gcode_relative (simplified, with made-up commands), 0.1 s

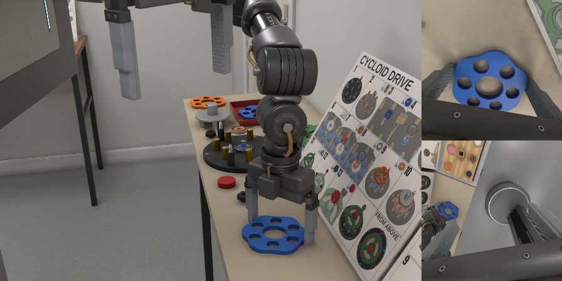R 395 -204 377, 0 0 -100, -66 -76 0, 110. L 503 85 14, 0 0 -100, 83 -56 0, 110. Base. Camera 491 -701 511, -12 91 -38, 99 11 -5

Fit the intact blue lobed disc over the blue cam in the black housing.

T2 G91 G1 X0.0 Y0.0 Z0.0 A0.0 B0.0 C-0.3 S110.0
